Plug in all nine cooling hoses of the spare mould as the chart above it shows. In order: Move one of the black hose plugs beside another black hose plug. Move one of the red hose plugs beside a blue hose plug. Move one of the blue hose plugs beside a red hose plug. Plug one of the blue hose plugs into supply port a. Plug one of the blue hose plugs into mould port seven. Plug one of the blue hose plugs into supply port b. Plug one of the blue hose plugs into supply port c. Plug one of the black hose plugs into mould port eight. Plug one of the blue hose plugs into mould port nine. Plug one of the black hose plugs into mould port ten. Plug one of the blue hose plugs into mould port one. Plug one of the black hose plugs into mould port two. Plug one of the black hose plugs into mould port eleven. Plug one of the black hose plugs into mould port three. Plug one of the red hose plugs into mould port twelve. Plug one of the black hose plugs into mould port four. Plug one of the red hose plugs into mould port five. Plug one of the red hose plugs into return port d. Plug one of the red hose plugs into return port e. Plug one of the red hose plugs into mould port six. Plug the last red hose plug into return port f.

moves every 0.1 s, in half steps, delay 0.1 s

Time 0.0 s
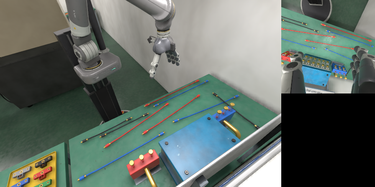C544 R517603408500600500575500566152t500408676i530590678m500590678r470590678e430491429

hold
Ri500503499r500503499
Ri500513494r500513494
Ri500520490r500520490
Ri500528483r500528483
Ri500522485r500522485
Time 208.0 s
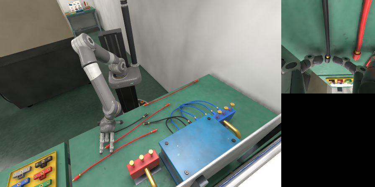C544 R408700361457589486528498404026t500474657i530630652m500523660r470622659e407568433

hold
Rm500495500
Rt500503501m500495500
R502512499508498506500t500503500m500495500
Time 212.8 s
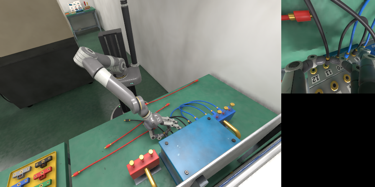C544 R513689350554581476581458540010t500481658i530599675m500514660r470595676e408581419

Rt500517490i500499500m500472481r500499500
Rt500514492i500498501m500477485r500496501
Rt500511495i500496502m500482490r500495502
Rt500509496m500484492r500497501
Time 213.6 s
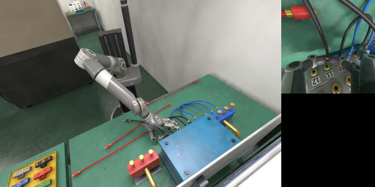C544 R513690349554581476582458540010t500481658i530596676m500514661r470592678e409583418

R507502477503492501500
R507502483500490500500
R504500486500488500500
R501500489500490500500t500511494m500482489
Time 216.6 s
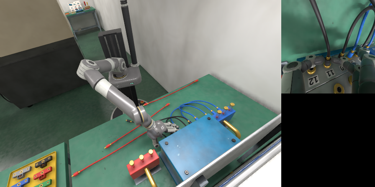C544 R516691342554583488576458550019t500477658i530594676m500519660r470595677e409595410

R486478502t500498500i500516491m500505500r500517491
R473462507500502500500i500520489r500519489
R463460516499514503500i500520488r500517489
R459468523497526505500i500515489r500513490
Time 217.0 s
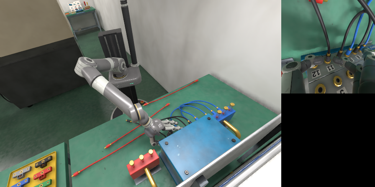C544 R511685343554583486577458548025t500475657i530612667m500523660r470611668e406592412

R461484529498536507500r500511491
R463500529498544507500i500505496
R465506530496546508500i500505496
R464506532497546509500r500502498
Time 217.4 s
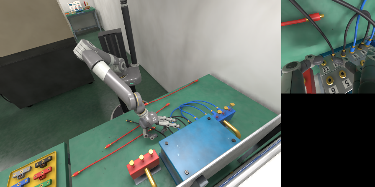C544 R503683349544585470590462524026t500475657i530622659m500524660r470623658e410574425

R463504530497546511500e594434573
R467504527499546511500e588450565
R467504527499546509500i500502498e581464558
R467504527499546511500e568474550
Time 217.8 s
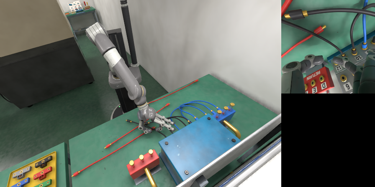C544 R495684354528586458594468495026t500475657i530623659m500524660r470624657e429559441

R467504529501546510500e556484539
R465506528502548512500i500503497e547490529
R463506530502550512500e545496522
R463506530504552511500e540498515
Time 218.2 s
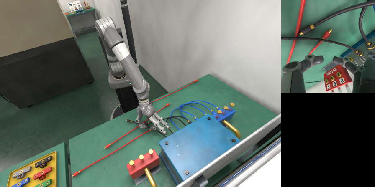C544 R486685361503588452587474457026t500475657i530622659m500524660r470624657e441555450

R462506531506552511500
R461508529506550511500
R463508529506550511500
R463508530507552508500
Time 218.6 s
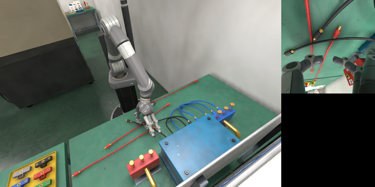C544 R477686368480589459565481426026t500475657i530622659m500524660r470624657e447555452

R463508530509552508500
R463508529509550508500
R461508529511550507500
R461508529510550505500
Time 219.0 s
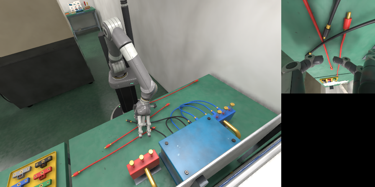C544 R469687374464589473536486408026t500475657i530622659m500524660r470624657e451557449

R461508529509550503500
R461506529511550503500
R460506527511548503500
R464506524509544501500
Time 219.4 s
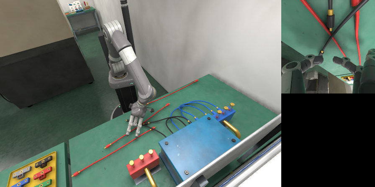C544 R459689382455589498494495400026t500475657i530622659m500524660r470624657e451560445

R471506522506538500500
R481504514506526500500
R488502508504514501500
R493500504502508499500
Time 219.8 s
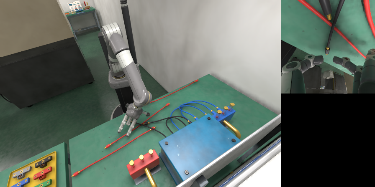C544 R453690387456589514469500405026t500475657i530622659m500524660r470624657e450561441

R497500503
hold
hold
hold
R498520501
